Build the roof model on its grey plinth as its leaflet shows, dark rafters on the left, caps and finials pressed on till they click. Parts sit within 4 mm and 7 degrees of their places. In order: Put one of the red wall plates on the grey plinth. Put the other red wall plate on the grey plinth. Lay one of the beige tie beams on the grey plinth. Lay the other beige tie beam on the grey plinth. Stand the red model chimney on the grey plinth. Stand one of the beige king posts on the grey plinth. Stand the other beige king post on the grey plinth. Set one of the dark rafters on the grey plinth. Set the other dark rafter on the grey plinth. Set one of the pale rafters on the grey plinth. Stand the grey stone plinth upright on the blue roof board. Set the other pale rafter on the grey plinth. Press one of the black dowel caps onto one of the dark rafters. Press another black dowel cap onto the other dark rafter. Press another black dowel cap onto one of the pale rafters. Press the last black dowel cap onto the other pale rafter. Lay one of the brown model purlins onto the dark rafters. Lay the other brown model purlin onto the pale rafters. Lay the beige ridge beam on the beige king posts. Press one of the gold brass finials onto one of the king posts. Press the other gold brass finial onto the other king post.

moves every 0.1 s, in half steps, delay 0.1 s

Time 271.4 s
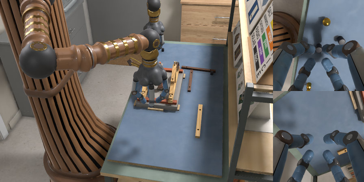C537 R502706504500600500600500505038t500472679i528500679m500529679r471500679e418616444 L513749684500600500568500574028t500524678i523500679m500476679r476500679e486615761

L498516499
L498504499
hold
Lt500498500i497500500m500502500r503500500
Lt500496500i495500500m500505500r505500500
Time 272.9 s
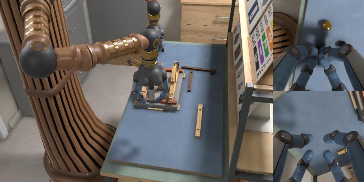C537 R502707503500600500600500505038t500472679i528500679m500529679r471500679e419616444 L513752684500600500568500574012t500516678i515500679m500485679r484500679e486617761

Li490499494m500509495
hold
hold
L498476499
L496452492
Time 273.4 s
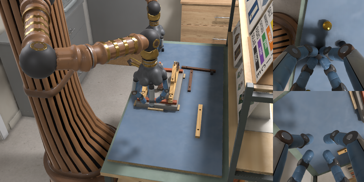C537 R502707503500600500600500505038t500472679i528500679m500529679r471500679e419616444 L513750684500600500568500574012t500516678i515500679m500485679r484500679e486616761

L496436466500504500500
L493434438500506500500
L491444409500510500500
L491458394500514500500
L489466387499516502500
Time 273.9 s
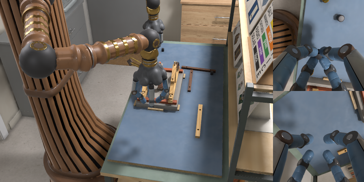C537 R502707503500600500600500504038t500472679i528500679m500529679r471500679e419616444 L512735665501600500573500569012t500516678i515500679m500485679r484500679e496611753

L489468387499518502500
L487470386500518500500e579508408
L487472386500516500500
L489476393500514500500
L490482407500512500500i490500495r510499495
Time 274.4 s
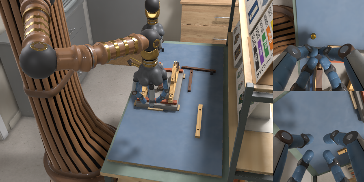C537 R502707503500600500600500505038t500472679i528500679m500529679r471500679e419616444 L509727635500600501582500557012t500516678i515500679m500485679r484500679e516614729

L492496435
L494508464497504501500
L496508488
L498504499498500499500
hold
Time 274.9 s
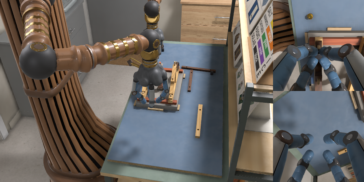C537 R502707503500600500600500505038t500472679i528500679m500529679r471500679e418616444 L509728624500600500585500553012t500516678i515500679m500485679r484500679e521617719

hold
hold
hold
L499498504
hold
hold
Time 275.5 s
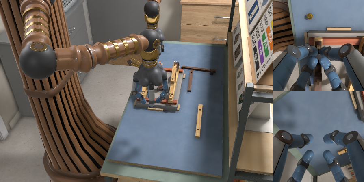C537 R502707503500600500600500505038t500472679i528500679m500529679r471500679e418616444 L509728624500600500584500554012t500516678i515500679m500485679r484500679e521617720

L499500502
hold
hold
L497506503
L497514503
L499514504
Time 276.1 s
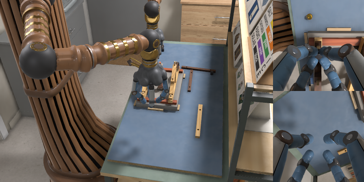C537 R502707503500600500600500505038t500472679i528500679m500529679r471500679e418616444 L509729625500600500584500554012t500516678i515500679m500485679r484500679e521618720

L499510504
L499506502501500498500
L499504502
L497504501
L497504501
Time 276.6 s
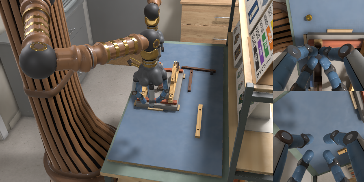C537 R502707503500600500600500505038t500472679i528500679m500529679r471500679e418616444 L509732625500600501584499554012t500516678i515500679m500485679r484500679e521620719

L499504502
L499504504
hold
hold
L499500502
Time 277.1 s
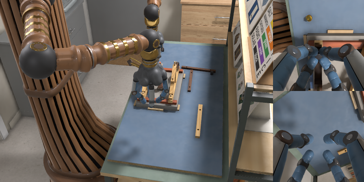C537 R502707503500600500600500505038t500472679i528500679m500529679r471500679e418616444 L509733625500600501584500554012t500516678i515500679m500485679r484500679e521620719

hold
Lt500496498i493500497m500506497r507500496
Lt500499499i498500499m500502499r503500499
Lt500501500i501500500m500499500r499500500
Lt500501500m500499500
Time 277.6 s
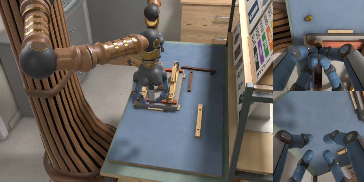C537 R502707503500600500600500505038t500472679i528500679m500529679r471500679e418616444 L509733625500600501584500554013t500517678i516500679m500484679r484500679e521620719

L497500501t500502500i502500500m500498500r498500500
hold
hold
Lt500499500i502500500m500498500r498500500
L497498501t500500501
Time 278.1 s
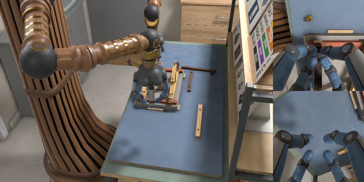C537 R502707503500600500600500505038t500472679i528500679m500529679r471500679e418616444 L509733625500600501584499554017t500519678i518500679m500482679r482500679e521620719

L499490502
L499482502
L497482503e503484499
L497488503e503488499
L499494502e503492499
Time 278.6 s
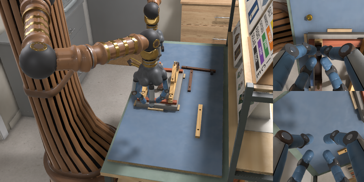C537 R502707503500600500600500505038t500472679i528500679m500529679r471500679e418616444 L509730625500600500584499554019t500519679i520500679m500481679r480500679e521618719

Le501500496
hold
Lt500496500i496500500m500503500r504500500
Lt500494500i494500500m500505500r506500500
Li493500500m500506500
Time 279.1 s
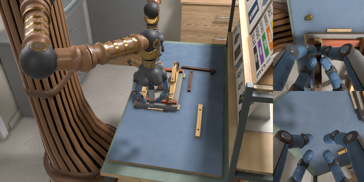C537 R502707503500600500600500505038t500472679i528500679m500529679r471500679e418616444 L509729625500600501584499554014t500516679i517500680m500483679r483500680e521617719

Lt500494499i493500499m500506499r507500499
Lt500494499i493500499m500506499r507500499
Li493500499m500506499r506500499
Lt500494500i493500499m500506500r507500499
L499504502m500507499
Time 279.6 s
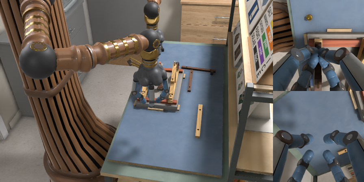C537 R502707503500600500600500505038t500472679i528500679m500529679r471500679e418616444 L509729625500600501584499554004t500511680i512500681m500488680r488500681e521618719

L499510502t500494497i491500495m500507496r508500496
L497512503t500493496i491500495m500508496r509500496
L497514503t500490494i484500494m500513493r515500493
L499518502t500490495
L499520502
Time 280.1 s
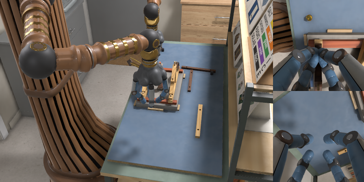C537 R502707503500600500600500505038t500472679i528500679m500529679r471500679e418616444 L509731625500600501584499554002t500510681i511500682m500489681r489500682e521619719

L499522502i488500492m500512494r513500493
Lt500491495
Lt500490495i488500492
Lt500489495i486500492m500513493r515500492
Lt500488493i481500492m500516491r517500490
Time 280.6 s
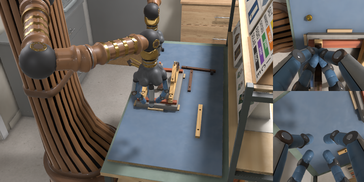C537 R502707503500600500600500505038t500472679i528500679m500529679r471500679e419617444 L509731625500600501584499554001t500510681i511500681m500489681r489500681e521619719

Lt500492496i488500496m500510495r511500494
L499516502i490500494m500509495
L499490504t500491495i488500492m500511494r513500493
L502462511t500491495i489500493r513500493
L511454545t500497497i494501495m500505496r507500495
L519468582t500508499i504501497m500495497r496501497e463450571
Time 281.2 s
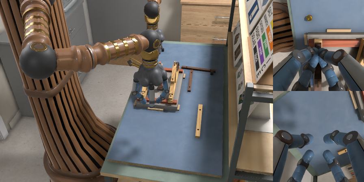C537 R503707503500600500600500505038t500472679i528500679m500529679r471500679e418616444 L510726626500600501584499553001t500510681i511499681m500489681r489499681e519613724

L523496605t500514500i512501498m500488498r488501498e449462584
L526518612t500515500m500488499e443474583
L530528614t500508499i510500500r490500500
L533528613
L531530610
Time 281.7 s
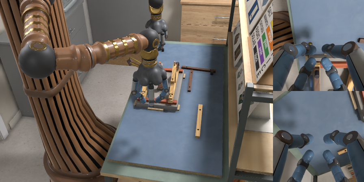C537 R502706503500600500600500504038t500472679i528500679m500529679r471500679e418616444 L517728655500600500584500553028t500524679i522500679m500477678r478500679e503606747

L530528609
L525526603
L521522591e463484531
L517518568e476492519
L514510544e485500511
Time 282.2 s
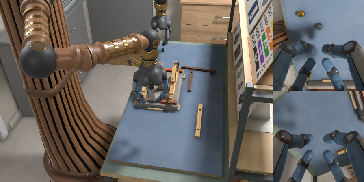C537 R502707503500600500600500505038t500472679i528500679m500529679r471500679e418617444 L525735682500600500584500554028t500524679i524500679m500476679r476500679e490602759

L505504521e493498506
hold
hold
hold
L496500499
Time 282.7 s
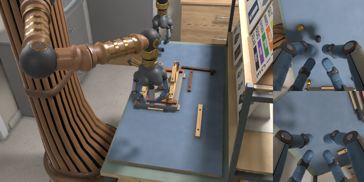C537 R502707503500600500600500505038t500472679i528500679m500529679r471500679e418616444 L526736686500600500584500554028t500524679i524500679m500476679r476500679e489602759

hold
L498510506
L501528515
L502546518
L503556516500500500500e489564507
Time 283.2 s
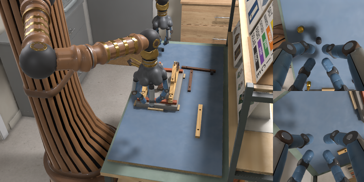C537 R502707503500600500600500505038t500472679i528500679m500529679r471500679e418617444 L526741688500600500584500554028t500524679i524500679m500476679r476500679e488606760

L499554508e481574510
L499542504e488558504
L497526501e499530497
hold
hold
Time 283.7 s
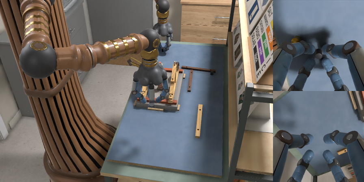C537 R502706503500600500600500505038t500472679i528500679m500529679r471500679e418616444 L526752690500600500584500554028t500524679i524500679m500476679r476500679e485618761

hold
Lt500496500i495500500m500505500r505500500
hold
Lt500495500i495500500r505500500
Lt500495500i495500500m500505500r505500500
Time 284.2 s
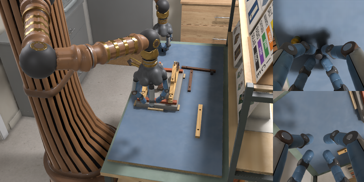C537 R502707503500600500600500505038t500472679i528500679m500529679r471500679e419616444 L526752690500600500584500554021t500521679i520500679m500480679r480500679e485618761

Lt500496500i495500500m500505500r505500500
Lt500495500i495500500m500505500r505500500
Lt500495500i494500500m500506500r506500500
Lt500498499i496500498m500504498r504500498
Lt500496497i492500495m500508495r509500495
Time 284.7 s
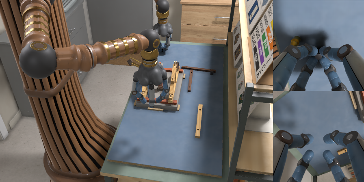C537 R502707503500600500600500505038t500472679i528500679m500529679r471500679e419616444 L527752690500600500584500554013t500516680i516500680m500484680r484500681e485617761

Lt500494495i490500493m500510493r510500493
Lt500494496m500509494
Li491499495
Lt500495497m500508496r509500495
hold
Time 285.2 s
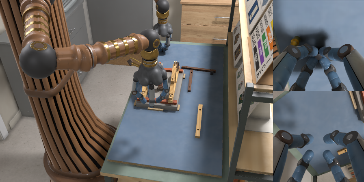C537 R502707503500600500600500505038t500472679i528500679m500529679r471500679e419616444 L527752690500600500584500554012t500516678i515501679m500485678r485500679e485618761

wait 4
L498498499
hold
hold
L498500499
L498496499
L498472499
L498444495
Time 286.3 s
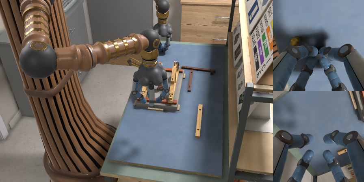C537 R502707503500600500600500505038t500472679i528500679m500529679r471500679e418616444 L526751689500600500584500554012t500516678i515500679m500484679r485500679e485616761

L496416482
L497396467
L497388452
L497388439e528432476
L499388434e533432470
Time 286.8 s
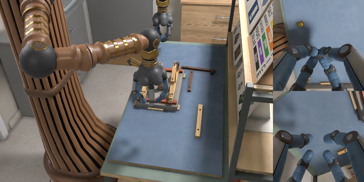C537 R502707503500600500600500505038t500472679i528500679m500529679r471500679e419616444 L526726681501600500584499554012t500516678i515500679m500484679r485500679e487599760

L500390432e535432464
L499396423
L496406413
L497424399e561472433
L498442386e573482419
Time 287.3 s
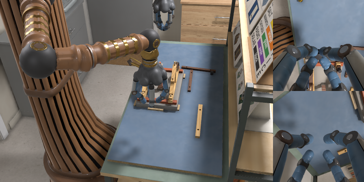C537 R502707503500600500600500505038t500472679i528500679m500529679r471500679e419616444 L527698661501600501584499554012t500516678i515500679m500484679r485500679e498584748

L500464376e581498404
L499482371e582510396
L499494371e578516388
L499498371m499509495e571520384
L496498373e562524385
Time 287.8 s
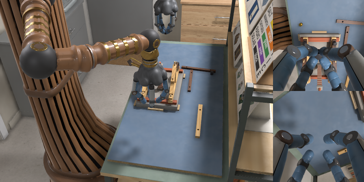C537 R502707503500600500600500505038t500472679i528500679m500529679r471500679e419616444 L527692626500600501584500554012t500516678i515500679m500484679r485500679e519585720

L496498375e553526381
L498500375e544524382
L498504375e536524381
L500514376e529528378
L498528380e522538380
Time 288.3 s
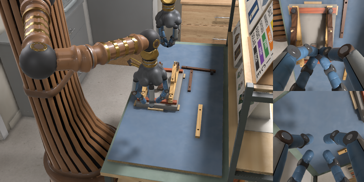C537 R502707503500600500600500505038t500472679i528500679m500529679r471500679e418616444 L527693591500600501584500554012t500516678i515500679m500485679r485500679e531591686

L497548388e514548388
L498564397e507554391
Re507504503 L498580408e501566400
Re506502502 L499588416e494572408
L500590427e489570417
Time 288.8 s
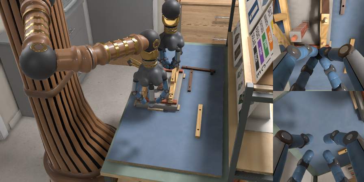C537 R502707503500600500600500505038t500472679i528500679m500529679r471500679e419616444 L527709561499600502584500554012t500516678i515500679m500485679r485500679e532606656

L500586438e485566426
L500568460e487552450
L501546481e491536473
L501522496
L499508504
